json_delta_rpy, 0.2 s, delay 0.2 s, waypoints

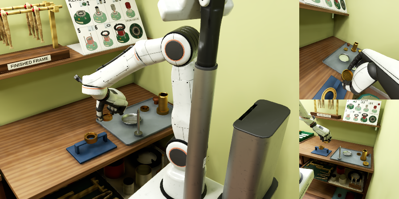R 545 -93 180, 32 -4 -95, -5 -100 3, 27, tips 21 34 176, 21 101 178, 9 64 89, -15 61 79, -31 60 72. Base. Camera -371 759 923, 54 -69 -47, -78 -62 2

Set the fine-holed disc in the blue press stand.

{"arm": {"position": {"x": 42.2, "y": 59.3, "z": -50.0}, "rotation": {"roll": 0.8, "pitch": -0.2, "yaw": 1.0}, "grip": 0.09, "thumb": {"thumb_x": 0.8, "thumb_y": 13.2, "thumb_z": -2.7}, "index": {"index_x": 1.6, "index_y": -13.2, "index_z": -2.4}, "middle": {"middle_x": 0.0, "middle_y": 0.0, "middle_z": -0.1}, "ring": {"ring_x": -0.4, "ring_y": 0.5, "ring_z": -0.4}, "little": {"little_x": 0.7, "little_y": -0.1, "little_z": 0.1}}, "base": {"forward": 0.5, "left": -0.2, "turn_left": 0.0}}
